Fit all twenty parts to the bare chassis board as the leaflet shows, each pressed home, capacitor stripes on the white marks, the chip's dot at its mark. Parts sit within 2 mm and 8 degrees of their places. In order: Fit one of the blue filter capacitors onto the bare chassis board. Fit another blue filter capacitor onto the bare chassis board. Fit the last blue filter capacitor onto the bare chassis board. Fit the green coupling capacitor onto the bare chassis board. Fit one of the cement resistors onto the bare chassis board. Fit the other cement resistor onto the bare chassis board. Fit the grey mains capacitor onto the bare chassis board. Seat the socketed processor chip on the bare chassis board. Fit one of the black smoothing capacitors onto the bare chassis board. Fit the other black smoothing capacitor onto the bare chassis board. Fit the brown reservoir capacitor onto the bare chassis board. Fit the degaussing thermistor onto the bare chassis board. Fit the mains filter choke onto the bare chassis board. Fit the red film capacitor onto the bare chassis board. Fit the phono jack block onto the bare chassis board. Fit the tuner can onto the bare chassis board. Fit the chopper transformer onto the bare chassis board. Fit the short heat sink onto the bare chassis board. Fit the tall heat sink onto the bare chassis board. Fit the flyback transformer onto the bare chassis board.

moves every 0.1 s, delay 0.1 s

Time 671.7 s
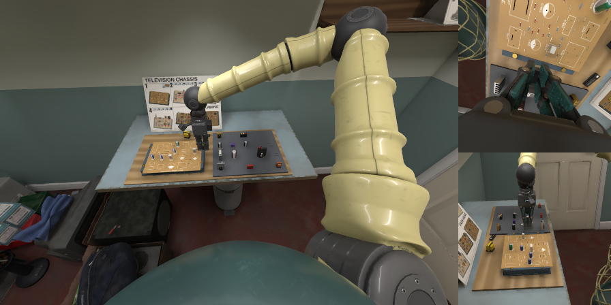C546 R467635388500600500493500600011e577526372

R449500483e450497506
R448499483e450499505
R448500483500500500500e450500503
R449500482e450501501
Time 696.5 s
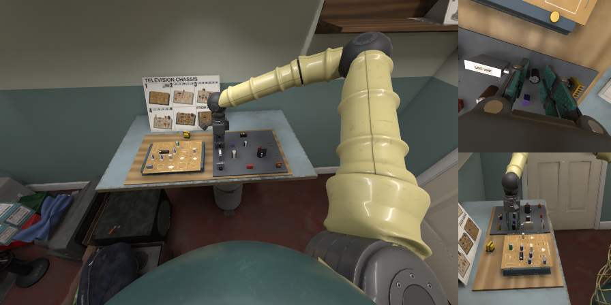C546 R487649408500600500492500600031e589538373

R499500500500500500469
hold
hold
R500499500
hold
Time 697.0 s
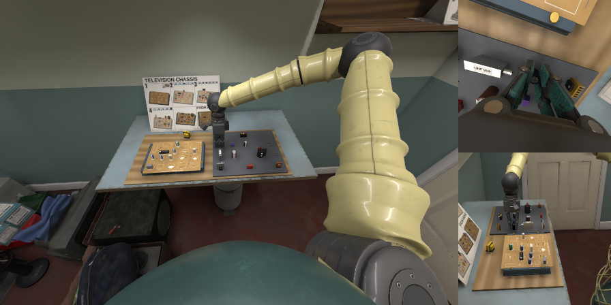C546 R487649408500600500492500600013e589538373

R500498500
R500497499
R499494499
R499493500
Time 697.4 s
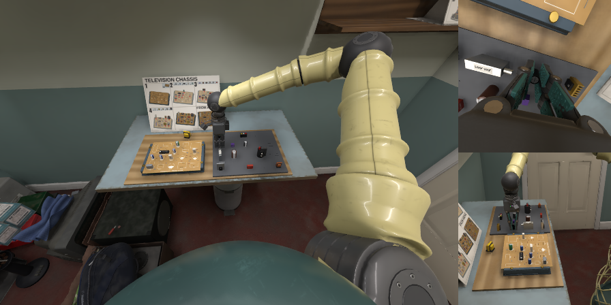C546 R487649408500600500492500600013e589538373

R500495500
R500498499
hold
hold
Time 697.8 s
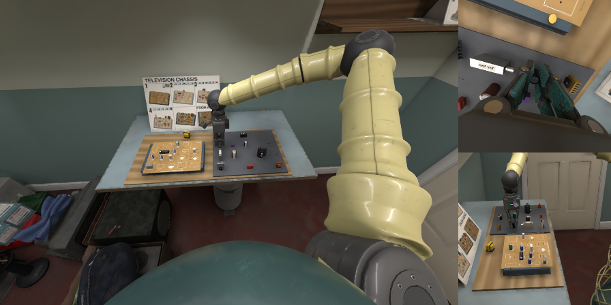C546 R487647408500600500492500600013e590537372

R497489498
R492479496
R480474490e490488499
R467476483e479489503
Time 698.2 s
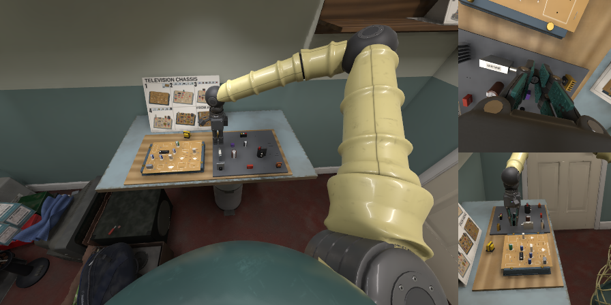C546 R483639406500600500492500600013e588533372

R459483479
R456489477
R455492477e462489505
R455493477e462493505
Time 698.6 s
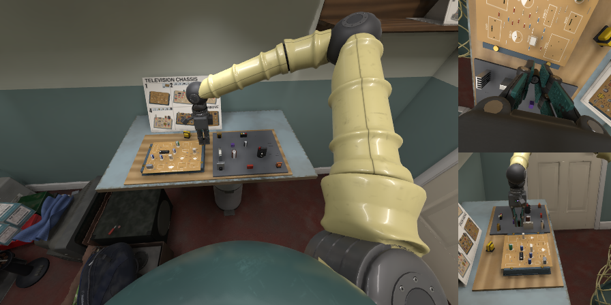C546 R467634398501600500492500600013e577529373

R455496477e461495505
R456500477e460497504
R463509481e464502504
R472518486e471507505
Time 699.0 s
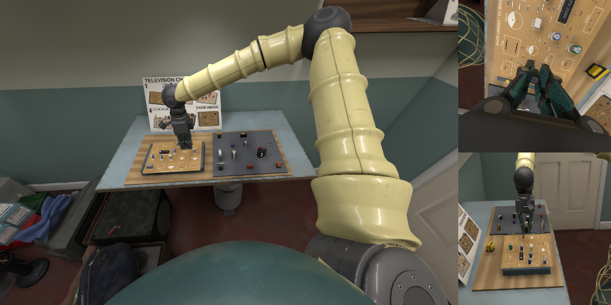C546 R448633389501600500492500600013e559526375

R485520493
R495515498
R500508499
hold
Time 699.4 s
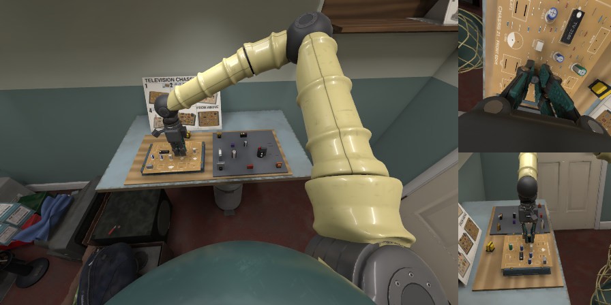C546 R442641386500600500492500600013e550529377

hold
hold
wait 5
R500502500
R500504500
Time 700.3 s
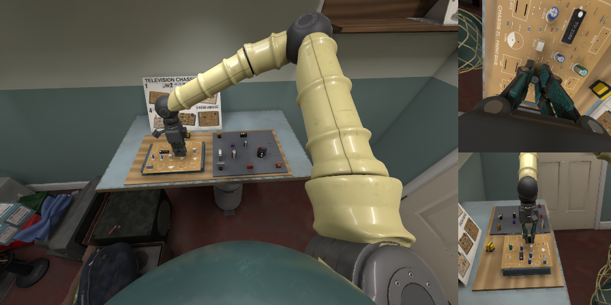C546 R443641386500600500492500600013e550529377

R500506500
R500505500
R500505500
R499505500
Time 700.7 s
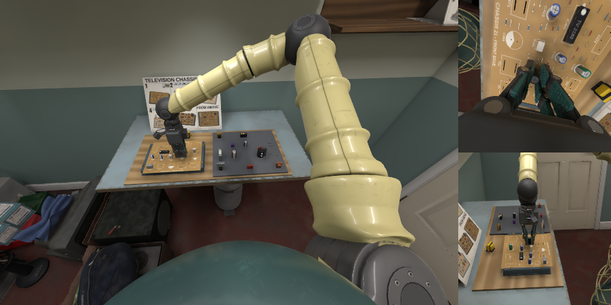C546 R443643386500600500492500600013e549530378

hold
hold
hold
R500505500
R500508500e500506502
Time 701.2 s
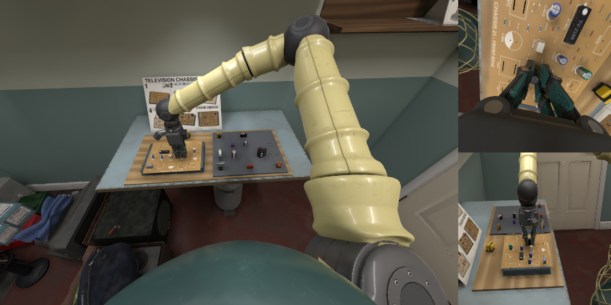C546 R442644386500600500492500600013e549530378

R500511500e500508503
R500513500
hold
R500512500
R500508500
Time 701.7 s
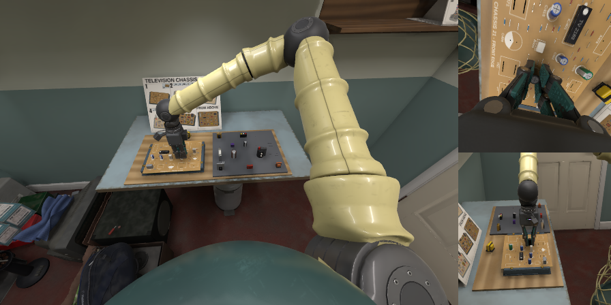C546 R442645387500600500492500600013e549531379

R500503500
R500500500
R500497500
hold
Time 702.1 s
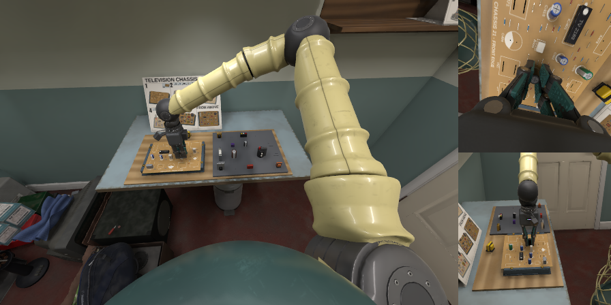C546 R443644386500600500492500600013e549531378

hold
hold
R500498500
hold
hold
R500498500500500500512
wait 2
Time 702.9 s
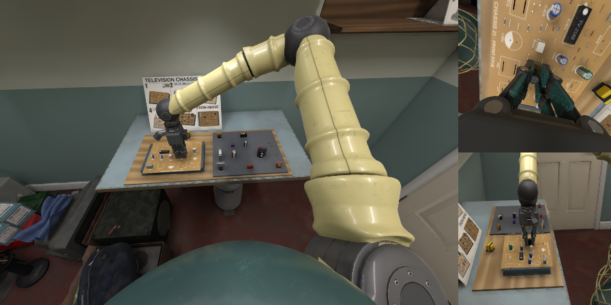C546 R443644386500600500492500600025e549530378

hold
hold
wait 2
R500489500
R502477500e508491496
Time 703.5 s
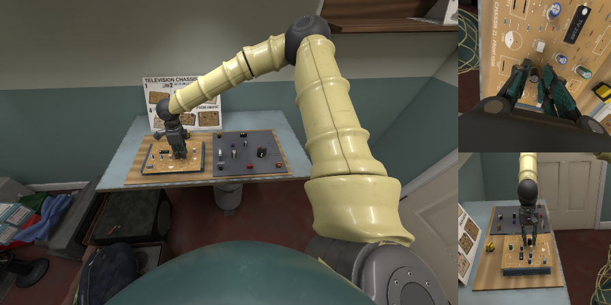C546 R443644386500600500492500600025e550529377

R513469503e521488494
R526469508e533488493
R538479513e541493493
R546492514500500500510e545501494
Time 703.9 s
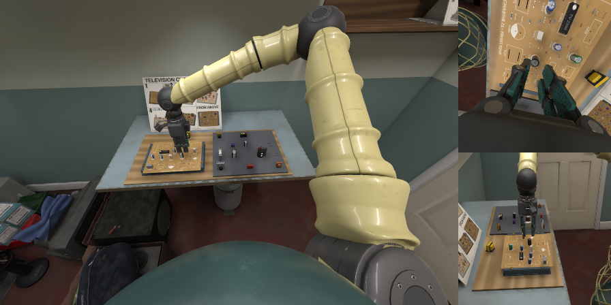C546 R448632388500600500492500600025e558525375

R548501515e546505494
R548504515e544507493
R548506515e542509492
R548505515500500499500e542509490
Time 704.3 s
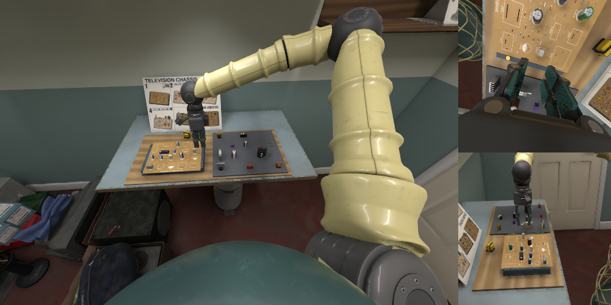C546 R468631394499600500492500600035e578527372

R548505515e542510489
R548505515e541511488
R548505516e540511487
R548505515e539512485
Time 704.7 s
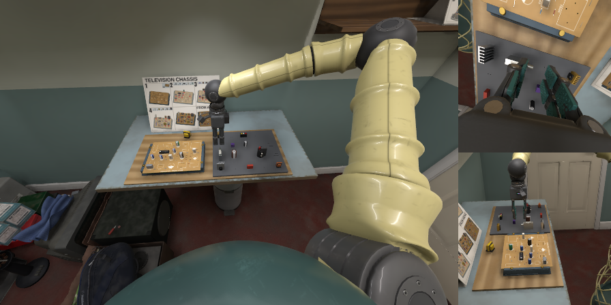C546 R490633401499600500492500600035e597531367

R548506515e539514484
R547505515e537515484
R542506514e532513485
R535508511e524512488
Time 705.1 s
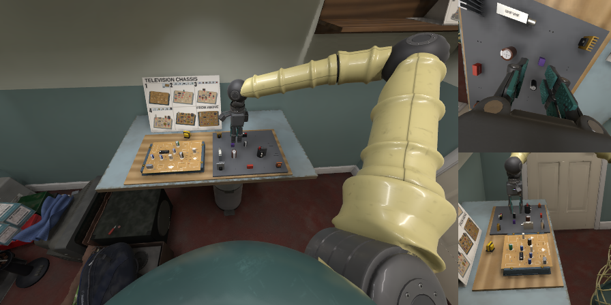C546 R511636407499600500492500600035e614538360

R521510507
R509511503
R502507500
hold
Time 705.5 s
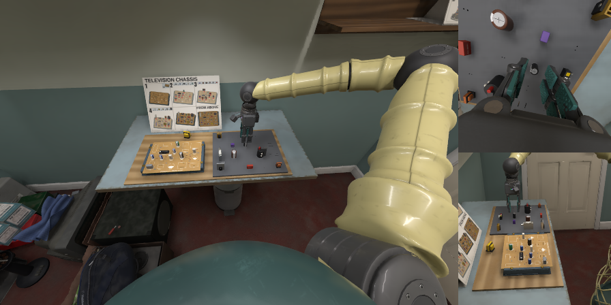C546 R521640410500600500492500600035e621542357

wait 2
R499500500
hold
R499499500
hold
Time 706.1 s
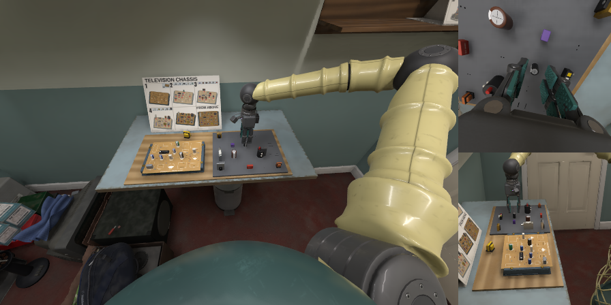C546 R521641410500600500492500600035e621542357

hold
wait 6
R499510500500500500496
R499520500
R500521500
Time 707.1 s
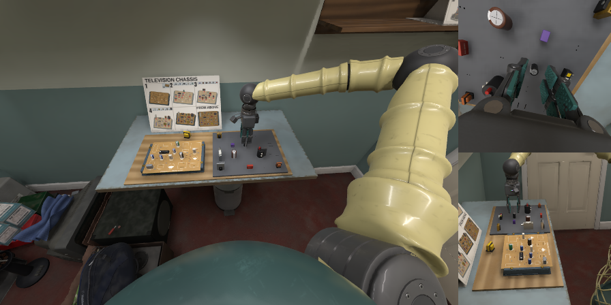C546 R521642411500600500492500600033e620542357

R500515499
R500507499
hold
hold
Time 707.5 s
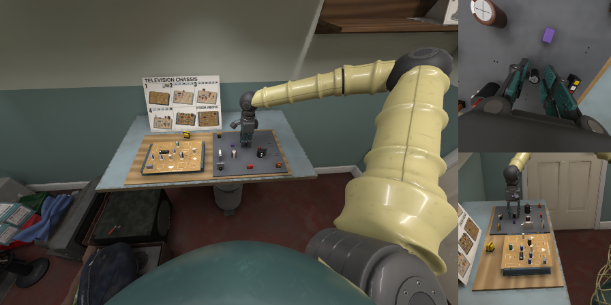C546 R521649410500600500492500600031e619544359

R499499500500500500469
hold
hold
R500500499
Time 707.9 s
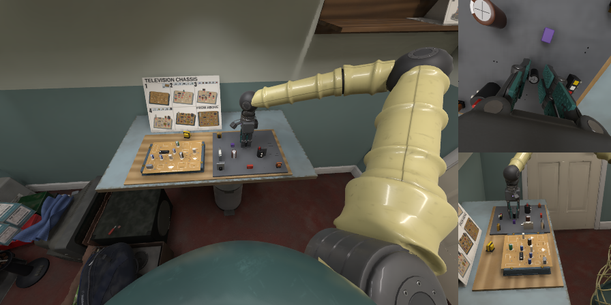C546 R521649411500600500492500600017e619543359

Re502505500
R500498500
R500497500
R499494500
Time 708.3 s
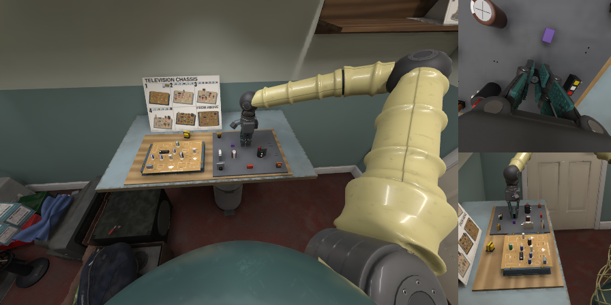C546 R521649410500600500492500600013e619545359

R499492499
hold
R500498499
hold
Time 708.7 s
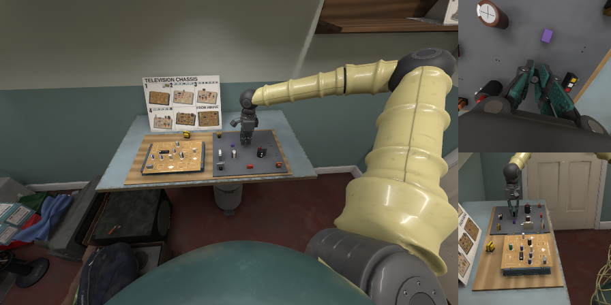C546 R521647411500600500492500600013e620544358

hold
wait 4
R497488498
R490477495
R475475489
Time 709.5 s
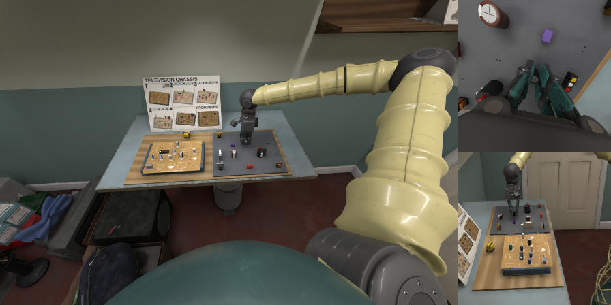C546 R521645410500600500492500600013e620543358

R461479484e475484511
R452487482e468485515
R451493480e463485516
R450496479e460486516
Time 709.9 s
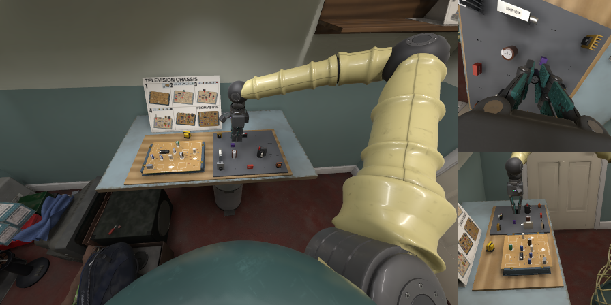C546 R506636405500600500492500600013e610536362

R450496479e458487515
R449497479e457488514
R450497480e456490513
R450497480e455492512
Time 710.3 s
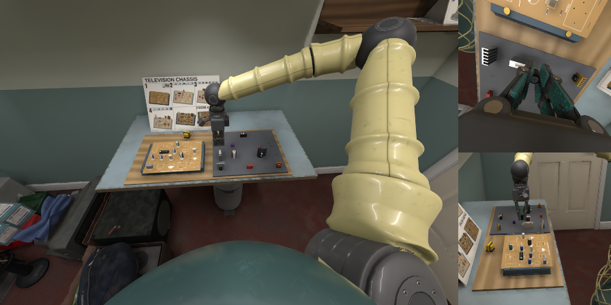C546 R485635396501600500492500600013e592530369

R451499480e455493510
R456506482e457497509
R464512486e464502509
R479515492e478505507
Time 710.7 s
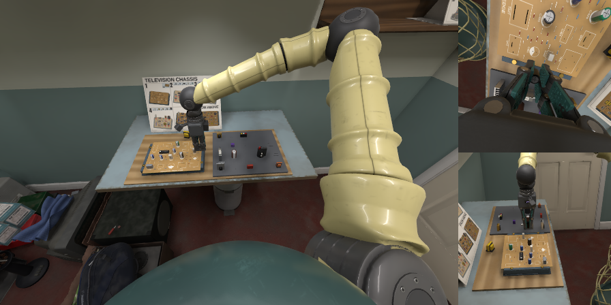C546 R464635388501600500492500600013e572527374

R493514497e490506504
R499508499e499505502
R500503500
R500500500
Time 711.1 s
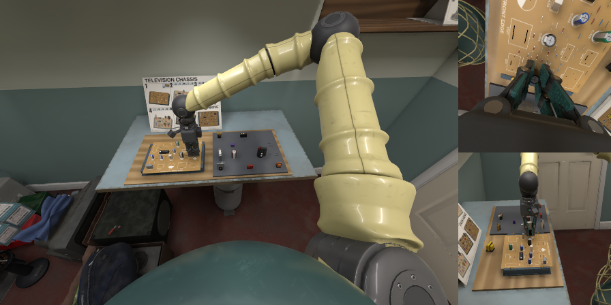C546 R458641386500600500492500600013e565529376

hold
hold
hold
hold
hold
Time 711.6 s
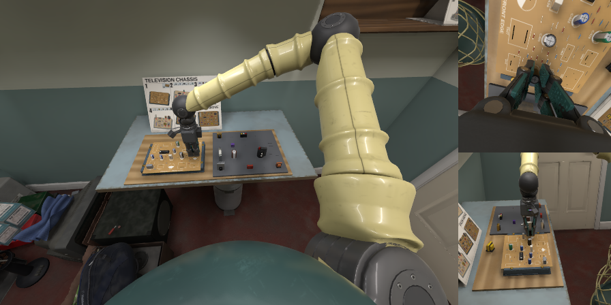C546 R458641386500600500492500600013e566529376

hold
R500503499
R500505499
R499506499
R499505500
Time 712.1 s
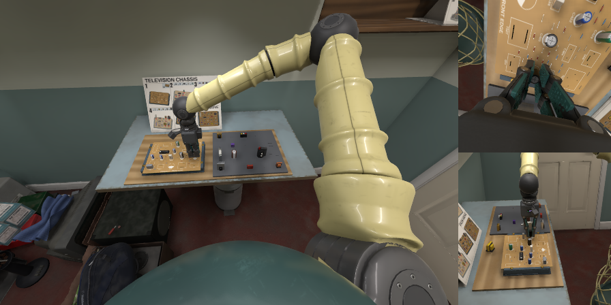C546 R458643385500600500492500600013e565530376

R500505500
R500505500
hold
hold
